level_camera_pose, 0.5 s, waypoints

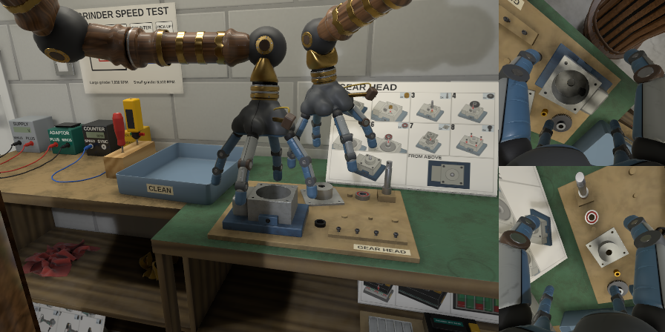R 202 277 874, 15 99 2, -97 15 -19, 195, tips 0 -110 179, 109 0 179, 0 109 179, -109 0 179. L 16 294 714, -6 99 -15, -38 -16 -91, 195, tips 0 110 179, 110 0 179, 0 -110 179, -110 0 179. Base. Camera 1251, -1 33 94, 100 4 0
R551569469515599502403515481195t500500500i500500500m500500500r500500500 L504573428494599485462484409195t500500500i500500500m500500500r500500500 B500500500

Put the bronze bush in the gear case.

R550576469515599503403515481195 L504576428494599486462484409195
